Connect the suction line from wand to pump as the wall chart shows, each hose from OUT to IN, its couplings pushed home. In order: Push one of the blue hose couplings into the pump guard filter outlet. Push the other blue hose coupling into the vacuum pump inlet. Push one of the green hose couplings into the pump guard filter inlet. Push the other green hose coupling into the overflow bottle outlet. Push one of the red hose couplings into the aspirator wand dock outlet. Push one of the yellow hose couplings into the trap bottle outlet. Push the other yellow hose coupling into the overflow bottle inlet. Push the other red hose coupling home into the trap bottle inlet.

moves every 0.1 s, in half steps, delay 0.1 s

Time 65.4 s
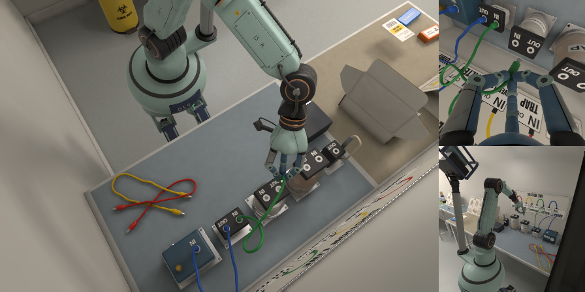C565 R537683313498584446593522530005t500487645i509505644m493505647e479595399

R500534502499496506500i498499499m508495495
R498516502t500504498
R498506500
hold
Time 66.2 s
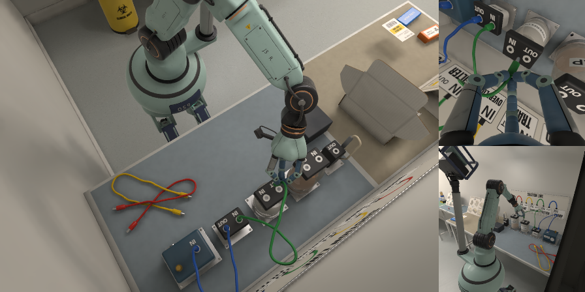C565 R538691313494583445590528533005t500487645i508506644m494504647e483598396

R503512505486502483500
R502516508485502479500
R502516508485502479500
R503514505485502479500
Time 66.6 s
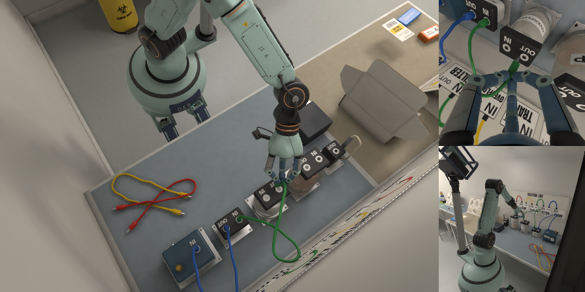C565 R539694314504578438593519530005t500487645i508506644m494504647e482596398

R503514505485502481500
R505514503491500488500
R504512499
R503510495t500504499
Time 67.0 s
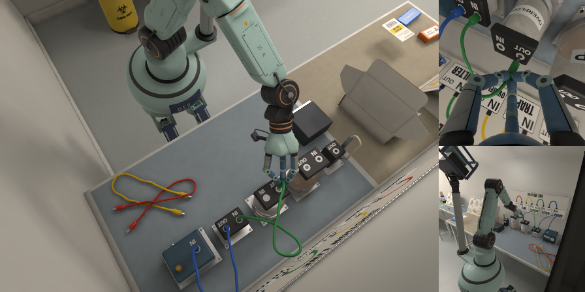C565 R540697314512572432595511528005t500487645i508506644m494504647e481595398

R503510493
R501512496
R500512500
R498508502
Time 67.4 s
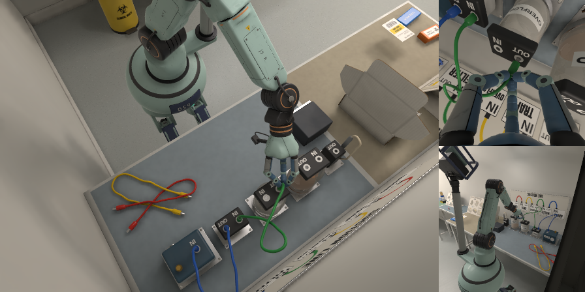C565 R540699313512572432595511528005t500487646i508506644m494505647e482597397

Rm509494495
hold
hold
hold
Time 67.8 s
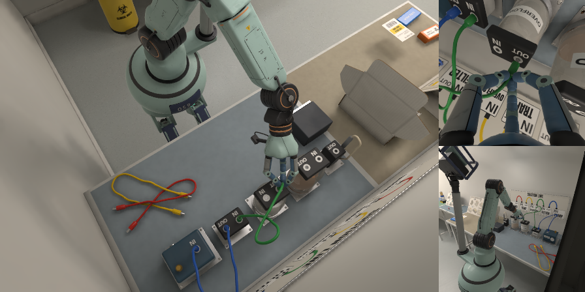C565 R540699314512572431595511528005t500487646i508506644m494504647e482597397

hold
hold
R500512500
R500520500
R500524500
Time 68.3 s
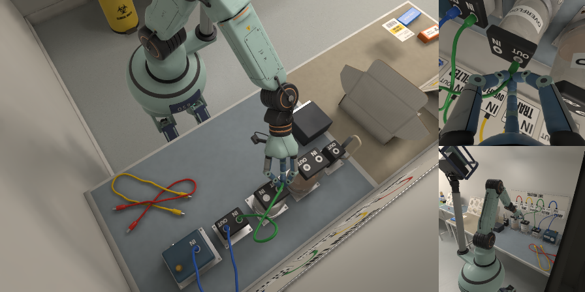C565 R540700314512572431595511528005t500487646i508506644m494504647e483597397

R500524500
R500528500
R502530498
R502528498i499499500
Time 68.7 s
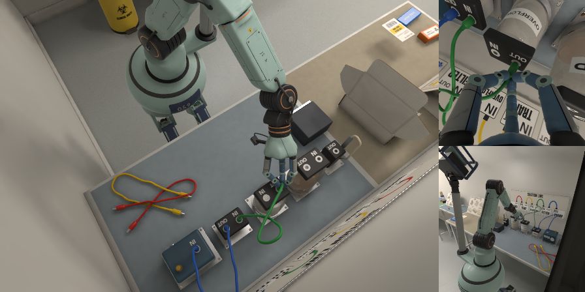C565 R540702314512571431595511528005t500486646i508505643m493503647e484598396

hold
hold
hold
hold
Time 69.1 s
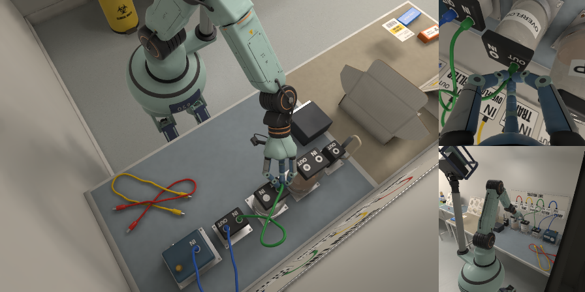C565 R540703314512571430595511528005t500486646i507504643m492503647e484598396

hold
hold
hold
hold
R502508498m510496495
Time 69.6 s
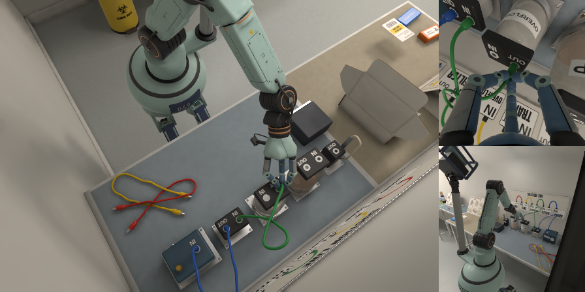C565 R540703314512571430595512528005t500486646i507504643m492503647e484598396

R501498496t500502499i503501501m505499497
R499494496t500496500i509505502m495504498
R500490498502500500500t500491501i512507503m488507499
R500486498t500491501m486507500
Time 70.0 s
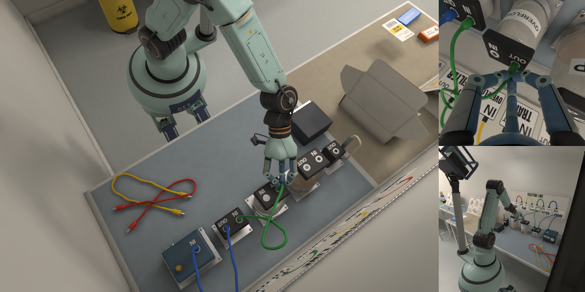C565 R540702314511572431595512528007t500486646i509506644m493505647e484598396

R500482500m490506501
R500470508m495503501
R497456515m499501500
R481440515497500503500
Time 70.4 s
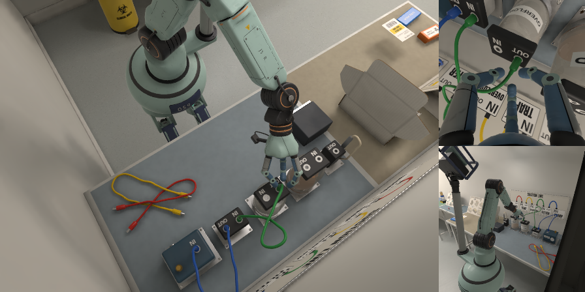C565 R540698314512572432595511528030t500477647i519511646m480512647e481596398

R459430507495500505500i501500500
R434442490496504511500
R418462474500508516500
R409480463503510522500
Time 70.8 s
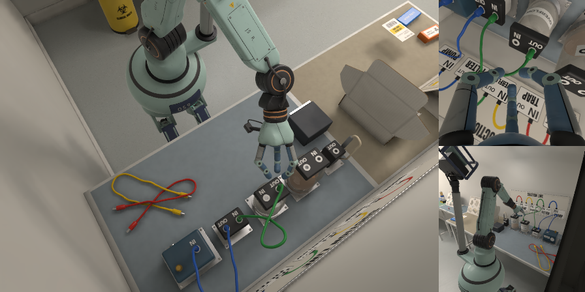C565 R531684315508571430595516527030t500477647i520511647m480512647e472590405

R409486459505512523500
R409488459505512523500
R411488459507512521500
R411488459508512519500
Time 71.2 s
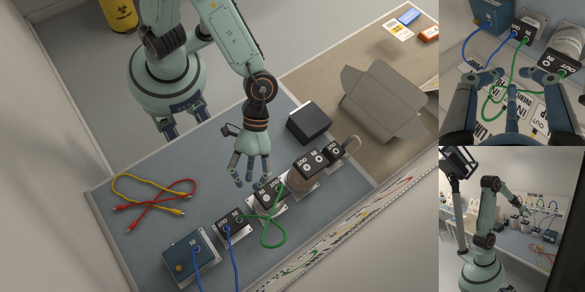C565 R511680307491573432593530520030t500477647i520511647m480512647e468589405

R411488459508514517500
R420490463505512513500
R433490468504510507500
R454492480501506504500
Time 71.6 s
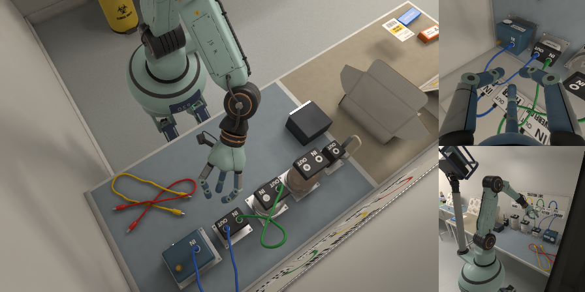C565 R491678298477575438590540514030t500477647i520511647m480512647e466590402

R473496488
R487498495
hold
hold
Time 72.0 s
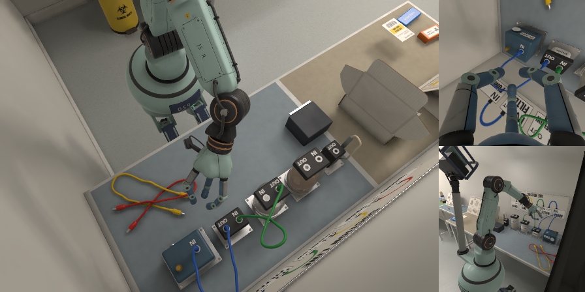C565 R484677295474575439590542512030t500477647i520511647m480512647e465590402

hold
B499501500
B496506500
B492512500
B488518500
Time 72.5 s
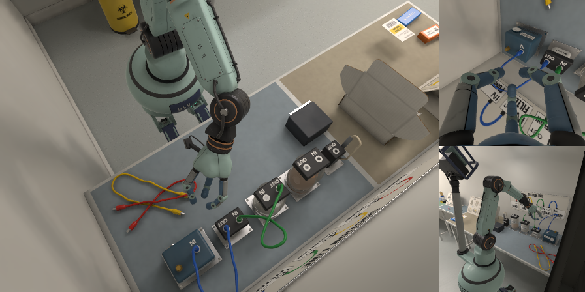C565 R484677296474575439590542512030t500477647i520511647m480512647e466590403

B485523500
B482527500
B479531501
B477534501
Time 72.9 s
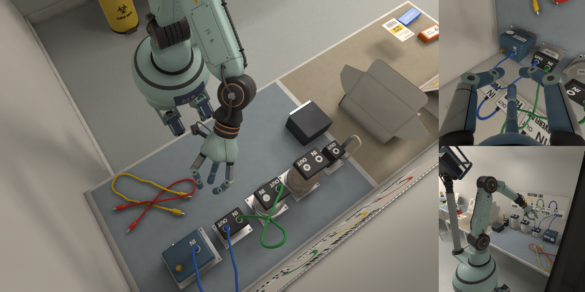C565 R489677307474574439590542512030t500477647i520511647m480512647e470590413

B476535500
B476535500
B477534500
B479532501
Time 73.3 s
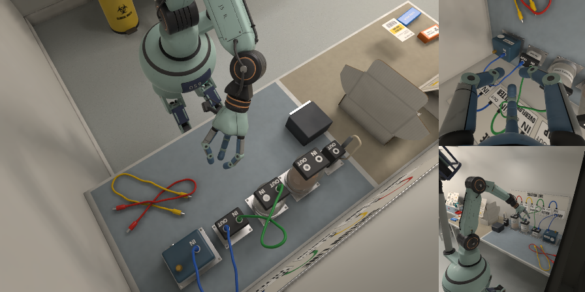C565 R496677324474574438590542512030t500477647i520511647m480512647e477590430

B481529501
B483525500
B486520500
B490515500
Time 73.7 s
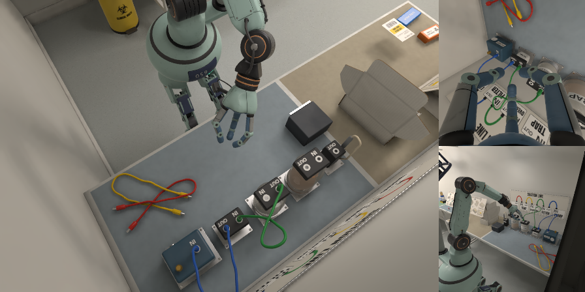C565 R502677339474574438590542512030t500477647i520511647m480512647e482590445

B494509500
hold
hold
R479512490 B500500500
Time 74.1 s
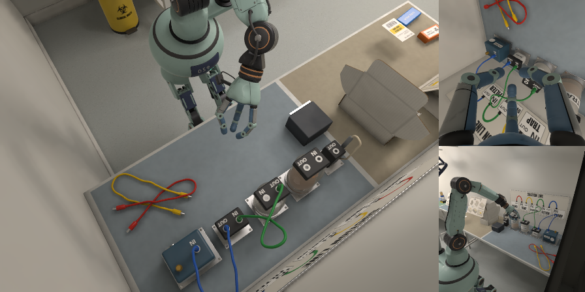C565 R504677344474574438590542512030t500477647i520511647m480512647e484590450

R461524482502502502500
R438536473508506506500
R424546464512510509500
R414550458515512513500
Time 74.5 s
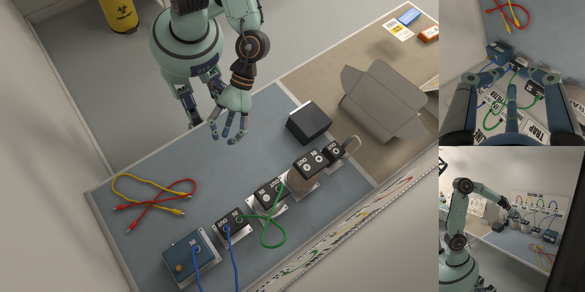C565 R496681340471575441589543512030t500477647i520511647m480512647e484591446

R415550460518512514500
R415550460517510512500
R415550460519510510500
R415552460519508510500
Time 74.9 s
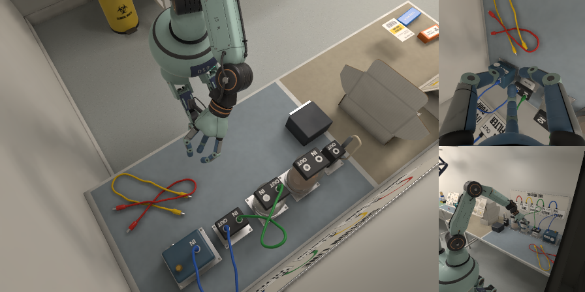C565 R476693331460579454586550510031t500477647i520511647m480512647e484598432

R415552460518506508500
R415550460518506506500
R415550460520506506500
R415552460517504504500
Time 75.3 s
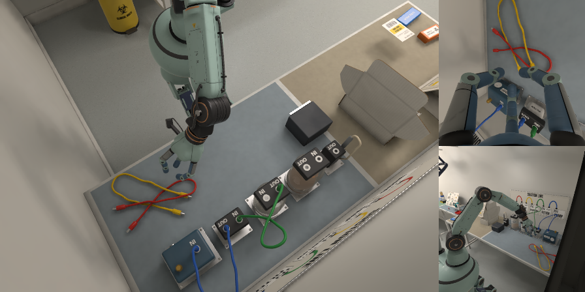C565 R457704323453582468584553513031t500477647i520511647m480512647e480608417

R412552459515502501500
R413550460512502499500
R413552460512502499500
R418556463510502498500
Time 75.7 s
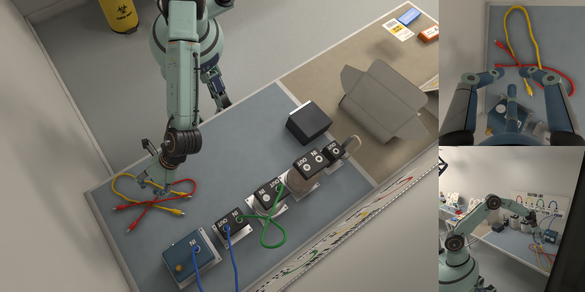C565 R438715314451585480583552518031t500477647i520511647m480512647e472622403

R423562467508502498500
R438564473506500499500
R457560483506498499500
R473544492504498499500
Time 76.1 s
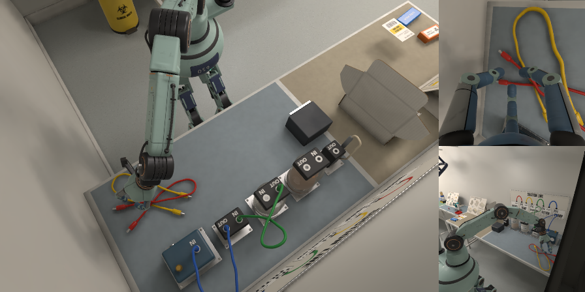C565 R422729307452587487585549520031t500477647i520511647m480512647e463638394

R485528497
R494514499
R500506500
hold
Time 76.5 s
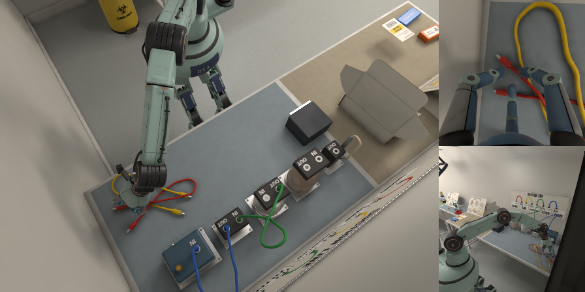C565 R418736306453587488585549522031t500477647i520511647m480512647e460645391

hold
hold
R481508498497502507500
R464518496497502513500
R470522497
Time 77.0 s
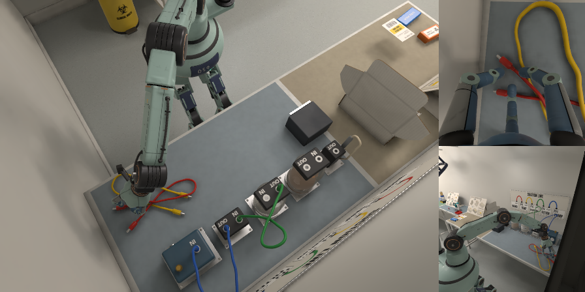C565 R416736306451586488584550521031t500477647i520511647m480512647e460646391

R487520499498500502500t500505500i496498500m504497500
R496514499
R498512500t500505500i496498500m504497500
R500512500t500505500i495498500m505497500
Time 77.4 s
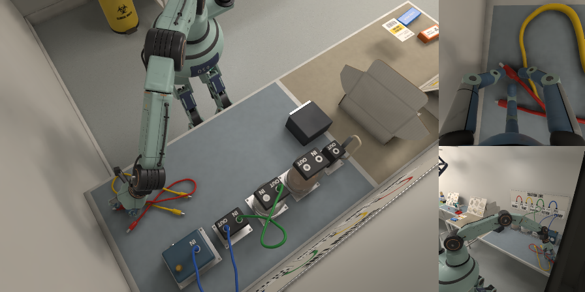C565 R412740305448584487582554520025t500480647i518510647m482510647e459649390

R500512500t500505500i496498500
R500512500t500505500i496499500m505498500
R500512498t500505500i496500501m505497500
Rt500501500i496500501m505497500
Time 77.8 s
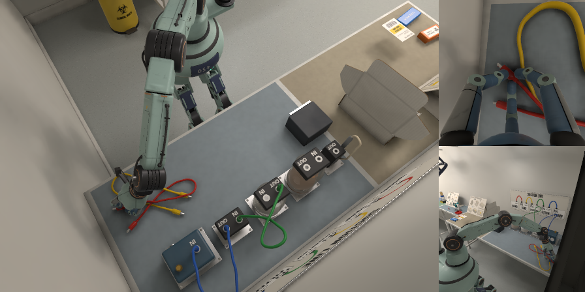C565 R412742306448584487582554520014t500485647i514505646m487507647e459650390

R498512500500500500500t500500499i495500500m505497499
Ri494500500m506497499
Ri494500500m501499499
R498508498t500505498i495501498m504498497
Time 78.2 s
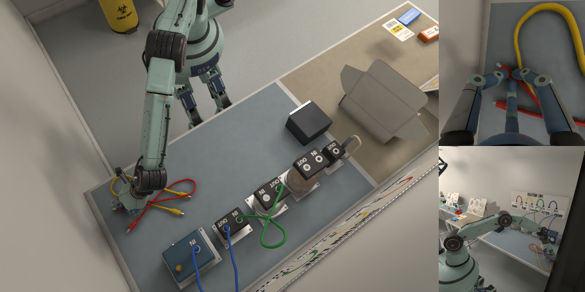C565 R412742306447584487582554520009t500484647i511503646m491505647e459650390

Rt500508497i492499496m508496495
R498504498
R500484500498500500500
R505458505495502503500
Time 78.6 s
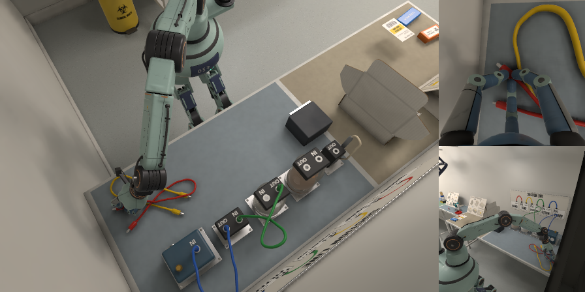C565 R412742306447584487582554520007t500486646i510503646m491505647e459650390

R525430521491504504500
R546418541485504506500
R564422555483502506500
R572434563483500506500
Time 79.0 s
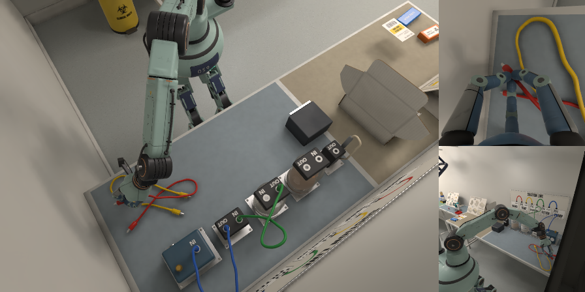C565 R417729310444581482580558514003t500491645i510502646m492504646e464635395

R575444567482500502500
R580450570479498497500
R580452572476496493500
R581454574475496489500t500502499i492499496m508496495
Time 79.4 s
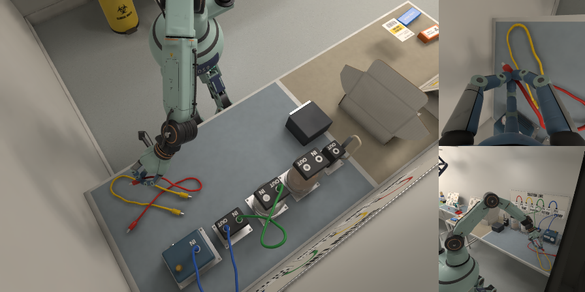C565 R434716324444577469579561506003t500491644i510502646m492504646e473614410

R580456572474496483500t500503499i491498496m510495495
R578458570472494478500t500502499i493499496m508496496
R578456570473494471500t500501500i493500497m507497497
R578456570476496467500
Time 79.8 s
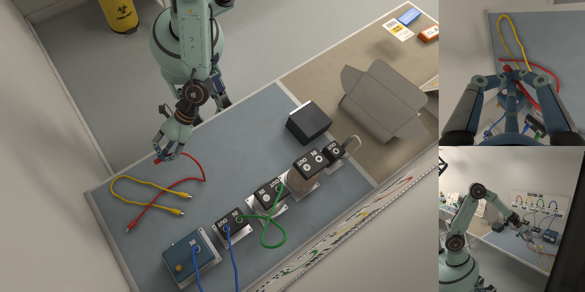C565 R452706339454574451586551498002t500491644i509502646m492504646e478598430

R581458568477496462500
R584460563480496459500
R589464556486494458500t500502499
R597468546492494455500
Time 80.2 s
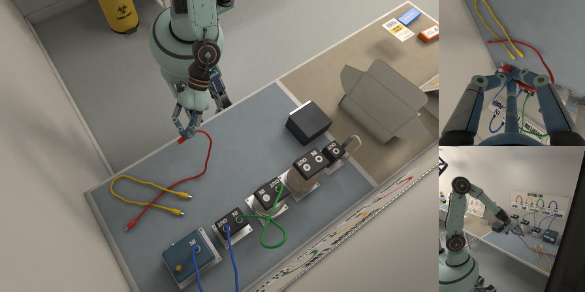C565 R470697354476574437596526494002t500491645i510502646m492504646e478588452

R602474534497494453500m507496496
R606478523502494454500
R609484510505492458500
R612490497507492457500
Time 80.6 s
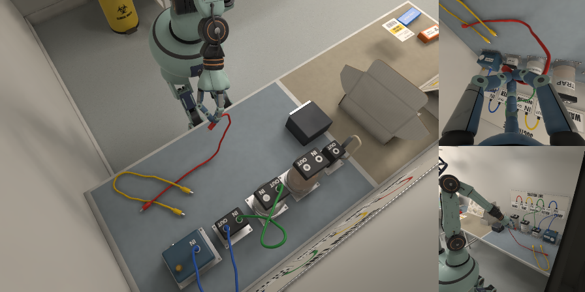C565 R493691362504575434600493498002t500492644i510502646m492504646e475584465

R608496488509494461500
R598498481512494464500
R599500477515496466500
R607502473517496465500
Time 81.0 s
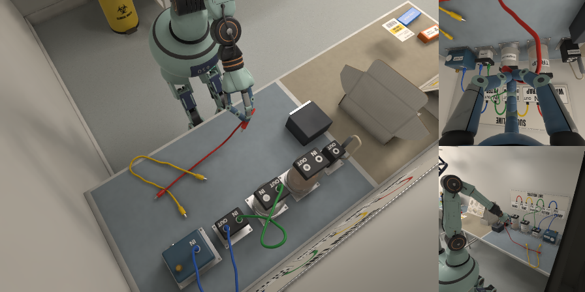C565 R517689362528574439594465501002t500492644i510502646m492504646e477585461

R613504472519494467500
R614502470519494467500
R612502470520494471500
R614502470523494474500
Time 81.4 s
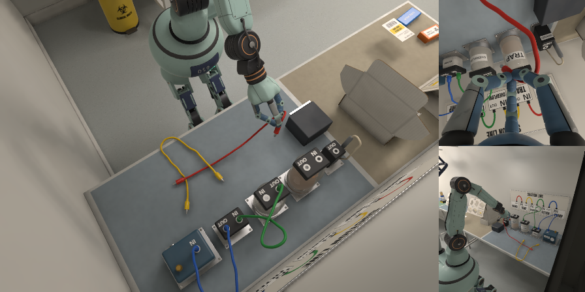C565 R541690357548573451583444498002t500492644i510502646m492504646e483590449

R616504469524494478500
R618506469522494481500
R616510469521494485500
R614516470520494489500
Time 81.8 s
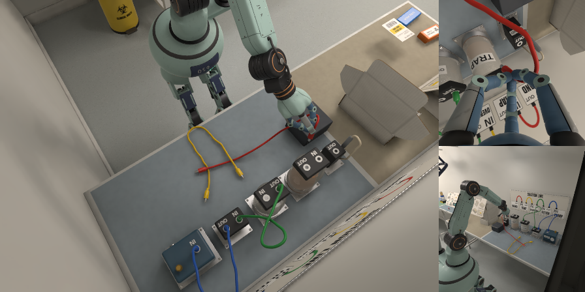C565 R566691352561572466574433491002t500492644i510502646m492504646e493598436

R600530473517494492500
R577542478516498496500
R546542485514500499500
R521536493510502500500
